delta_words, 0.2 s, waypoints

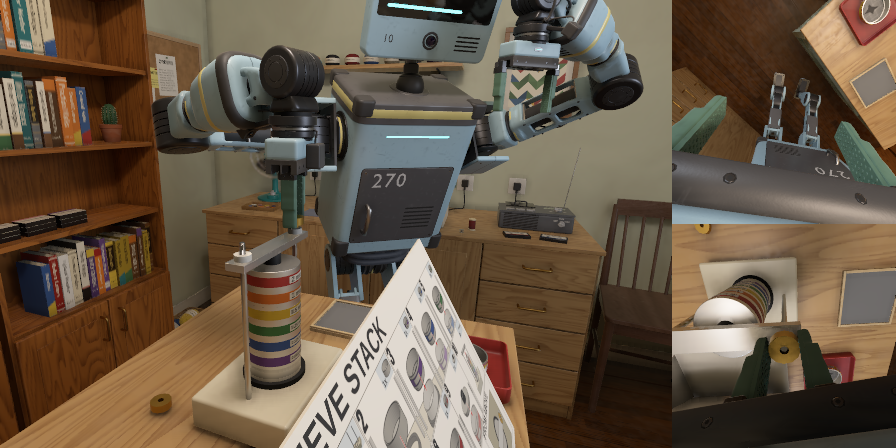R -63 147 610, 0 100 0, 21 0 98, 28. L 388 -34 881, 0 100 0, -95 0 -30, 110. Base. Camera 421, 0 25 97, 100 -2 0

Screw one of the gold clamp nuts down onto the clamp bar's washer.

R right 2 near 1 cw 27 close 13 L right 1 down 1 B500500500
